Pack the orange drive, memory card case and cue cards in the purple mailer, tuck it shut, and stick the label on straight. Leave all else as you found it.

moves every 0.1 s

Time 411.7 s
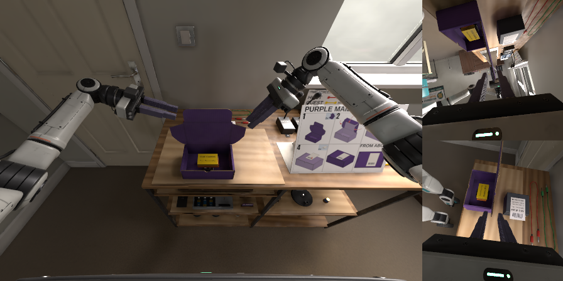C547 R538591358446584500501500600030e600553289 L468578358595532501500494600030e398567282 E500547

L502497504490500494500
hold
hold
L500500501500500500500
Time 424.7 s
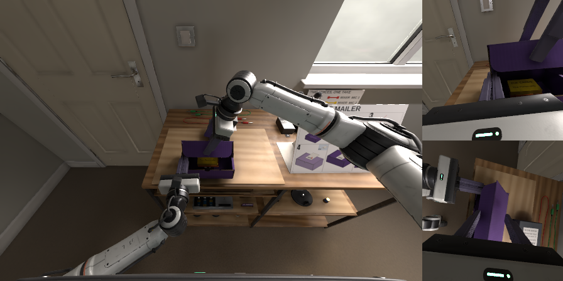C547 R495603341466593513500486599072e583555297 L473617342497515599600496504002e412608234 E500547

hold
R500500502500501500473
hold
R499500499500500500500
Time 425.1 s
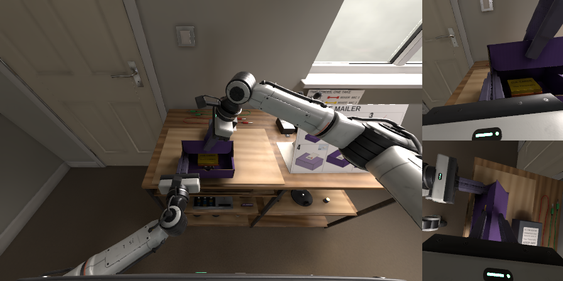C547 R496603341466593514501485599034e583555297 L473617342497516599600497504002e412608234 E500547

hold
hold
hold
R499500499500499501497
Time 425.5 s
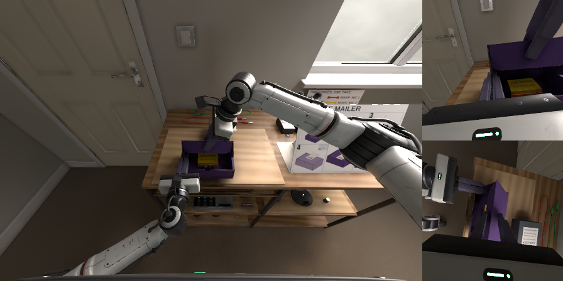C547 R496603341466593515501485599031e583555297 L473617342497516599600496504002e412608234 E500547

hold
R500500499499500500500
hold
hold
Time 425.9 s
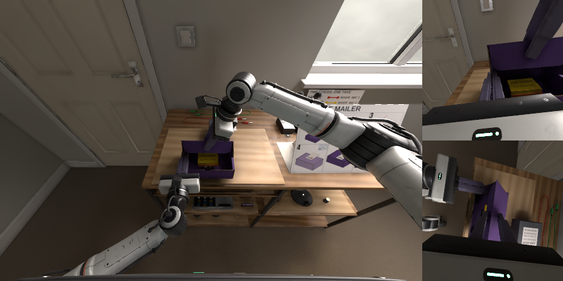C547 R496603341466593514501485599031e584555297 L473617342497516599600496504002e412608234 E500547

hold
L500500501500500500514
hold
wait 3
L500500500
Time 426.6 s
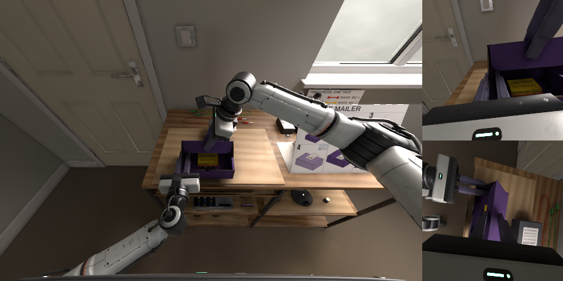C547 R496603341466593514501485599031e584555296 L473617342497516599600496504016e412608234 E500547

L500500498
L501498485497501500500
L501496470492503500500
L500495466487506501500e479492489
